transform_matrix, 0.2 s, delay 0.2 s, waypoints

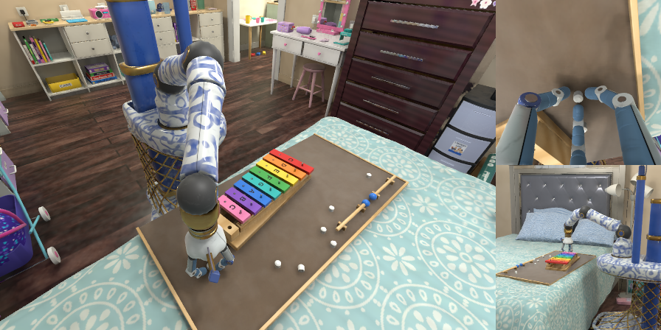R 595 -239 31, -1 0 -100, -81 -59 1, 27, tips 0 -23 146, 18 10 146, -18 10 146. Base. Camera 872 -377 597, -56 53 -64, 68 73 1
matrix: 0.589 -0.808 -0.007 0.595 -0.808 -0.589 0.000 -0.239 -0.004 0.005 -1.000 0.031; gripper: 0.027; thumb: 0.000 -0.023 0.146; index: 0.018 0.010 0.146; middle: -0.018 0.010 0.146
base: 0.000 0.000 0.000

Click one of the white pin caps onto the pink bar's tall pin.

matrix: 0.589 -0.808 -0.004 0.595 -0.808 -0.589 0.002 -0.240 -0.004 0.002 -1.000 0.027; thumb: 0.000 -0.020 0.146; middle: -0.017 0.010 0.146
